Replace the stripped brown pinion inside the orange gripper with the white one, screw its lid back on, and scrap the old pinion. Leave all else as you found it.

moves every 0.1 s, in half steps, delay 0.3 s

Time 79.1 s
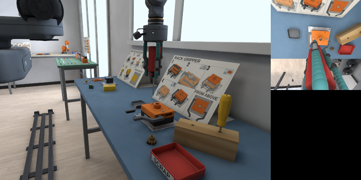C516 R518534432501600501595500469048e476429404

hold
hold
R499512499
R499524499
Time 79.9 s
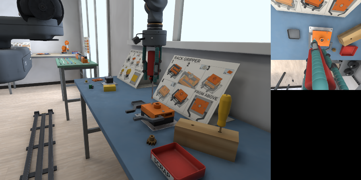C516 R518539432500600501595500469048e478431405

hold
hold
hold
R500500500
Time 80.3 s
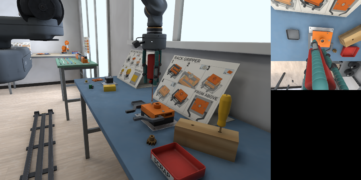C516 R518541432500600501595500469048e478432405

R499506501
R499514501
R499518501
R499516501
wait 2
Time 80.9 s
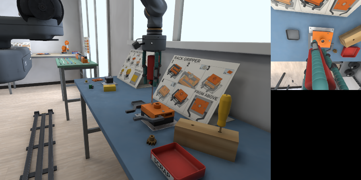C516 R518543432501600501595500469048e479433406

R500514500
hold
hold
hold
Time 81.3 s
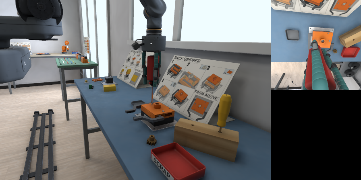C516 R518543432501600501595499469048e479433406

hold
hold
hold
hold
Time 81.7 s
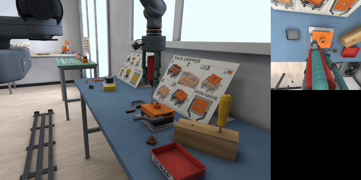C516 R518543432501600501595499470048e479433406

hold
hold
hold
hold
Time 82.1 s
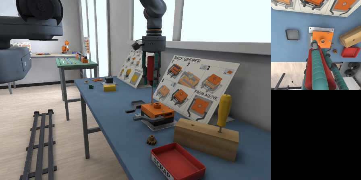C516 R518544432501600501595499470048e479433406

R499512501
hold
hold
hold
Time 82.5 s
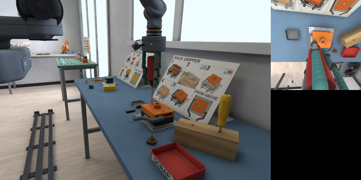C516 R518544432501600501595499469048e479433406

R500512500
hold
hold
hold
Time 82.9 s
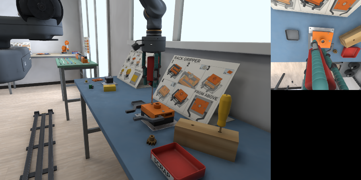C516 R518544432501600501595499470048e479433406

R499512501
hold
hold
hold
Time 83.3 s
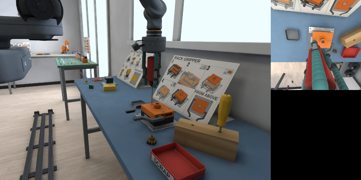C516 R518544432501600501595499469048e479433406

R499512501
hold
hold
hold
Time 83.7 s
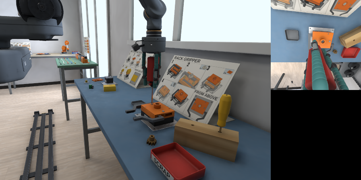C516 R518544432501600501595499470048e479433407

hold
hold
hold
hold
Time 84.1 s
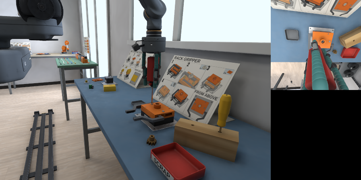C516 R518544432501600501596499471048e479434407

hold
R499514499
hold
R500512500
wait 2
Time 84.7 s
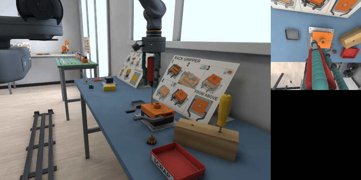C516 R518544432501600501596499471048e479433407

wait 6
R500504500500498500500
R499504501500494500500
R499492501
R500476500
R500452497
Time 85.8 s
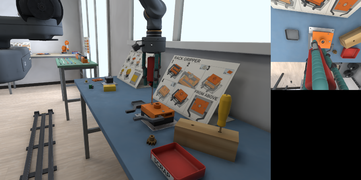C516 R518544432501600501596499472048e479433406

R504444490
R515456471
R528474450
R541486432
